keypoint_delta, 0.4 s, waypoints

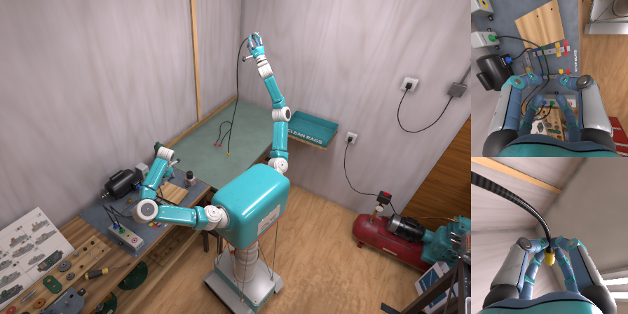R 108 475 1592, -39 -65 65, 70 -67 -26, 14, tips 0 -10 122, 9 0 123, 0 18 123, -18 0 124. L -351 1073 1042, -19 97 17, 98 18 4, 34, tips 0 24 123, 24 0 123, 0 -24 123, -24 0 123. Base. Camera 2226, 2 65 76, 100 -4 0

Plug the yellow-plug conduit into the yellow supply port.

R500500500510490496490509503t500523484i470500475m500464474r537500474 L500500500t500500500i500500500m500500500r500500500
